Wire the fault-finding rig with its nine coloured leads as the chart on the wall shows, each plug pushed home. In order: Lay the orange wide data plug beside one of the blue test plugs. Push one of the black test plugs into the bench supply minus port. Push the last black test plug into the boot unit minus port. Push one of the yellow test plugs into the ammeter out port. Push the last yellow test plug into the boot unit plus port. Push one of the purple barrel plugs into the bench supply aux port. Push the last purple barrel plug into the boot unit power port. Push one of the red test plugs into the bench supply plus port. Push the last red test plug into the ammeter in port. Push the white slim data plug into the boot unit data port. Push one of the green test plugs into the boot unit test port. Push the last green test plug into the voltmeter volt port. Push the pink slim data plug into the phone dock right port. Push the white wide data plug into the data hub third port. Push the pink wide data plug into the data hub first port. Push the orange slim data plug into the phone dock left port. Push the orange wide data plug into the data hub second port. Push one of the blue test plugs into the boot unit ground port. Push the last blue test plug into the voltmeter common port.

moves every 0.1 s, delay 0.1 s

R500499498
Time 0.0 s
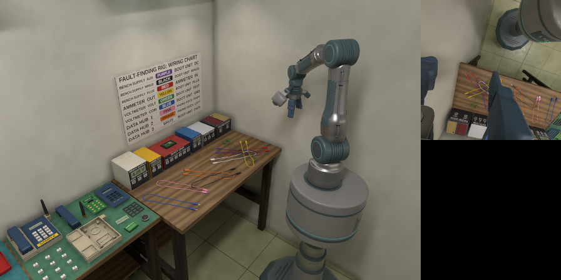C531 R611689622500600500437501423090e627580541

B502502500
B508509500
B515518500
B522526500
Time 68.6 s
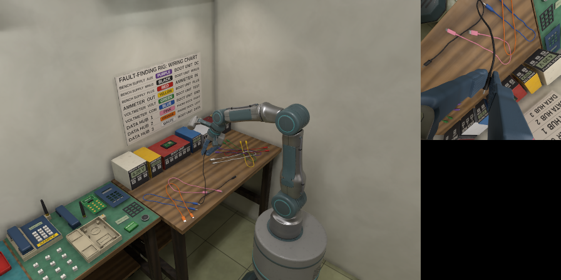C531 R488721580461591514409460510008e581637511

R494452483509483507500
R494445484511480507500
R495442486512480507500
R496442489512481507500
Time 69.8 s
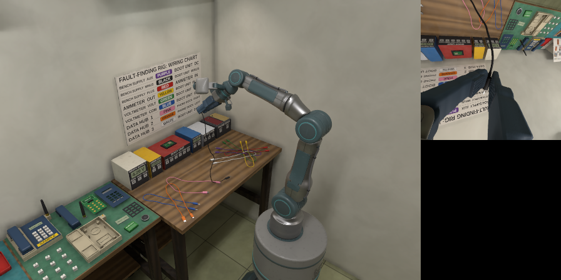C531 R485651570427566519444459428008e597638497

R502441504515493506500
R503441505514494507500
R503442507514495507500
R503449507512496505500
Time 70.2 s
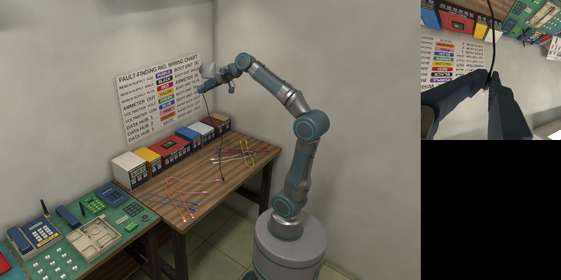C531 R486626572420554524455472415008e595637498

R502460506508497502500
R502474504
R501488501501500500500
hold
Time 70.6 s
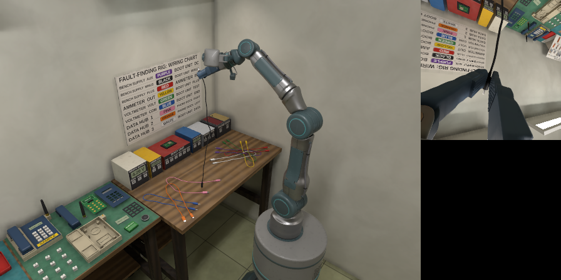C531 R486612574418550527459479411008e590637503

hold
hold
hold
hold
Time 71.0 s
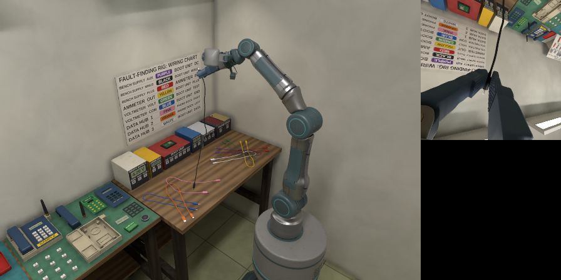C531 R486612574418550527459479411008e590637503

hold
hold
hold
B503500500
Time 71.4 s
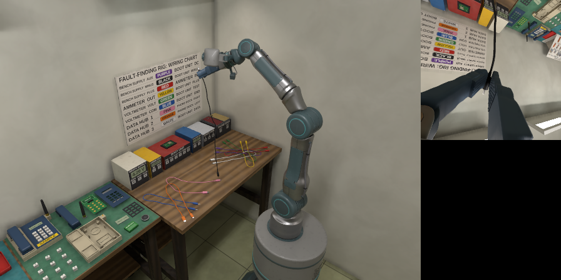C531 R486612574418550527459479411008e590637503

B515501500
B531501500
R497501502 B543502500
B548502500
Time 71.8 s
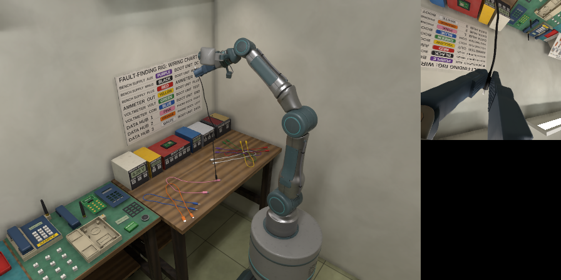C531 R480611579418550527459479411008e585637507

B544502500
B532501500
B516501500
hold
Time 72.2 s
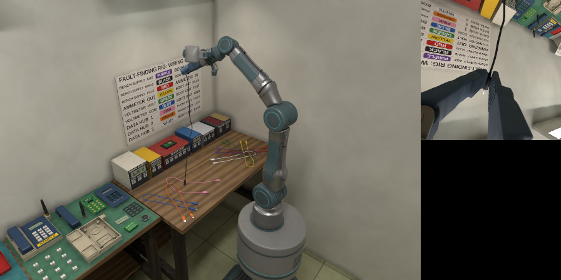C531 R466612590418550527459479411008e570637518

hold
hold
hold
hold
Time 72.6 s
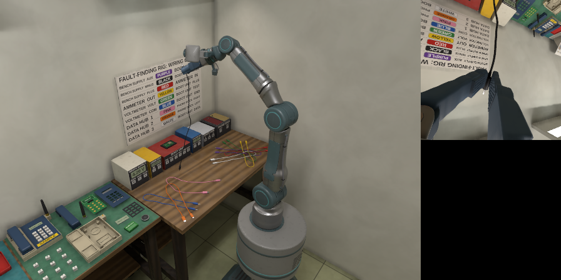C531 R466612589418550527459479411008e570637518

hold
hold
hold
hold
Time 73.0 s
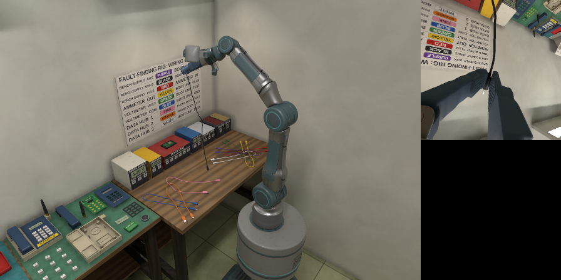C531 R466612589418550527459479411008e570637518

hold
hold
R501499512502501499500
R500499527503502498500
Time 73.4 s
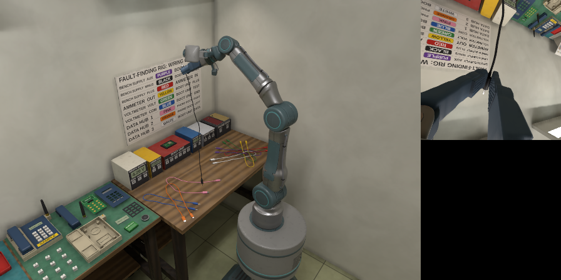C531 R466612590418550527458480411008e570637518

R499502544504503496500
R499503554505504496500
R499506558506504496500
R499512556505504495500
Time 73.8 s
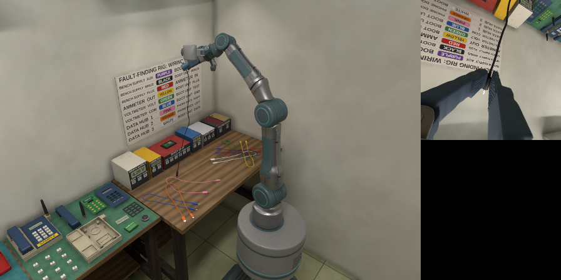C531 R465613613423553535453489412008e559638532

R501525544503503494500
R504538528500502493500
R511544501497500492500
R515545477494498492500
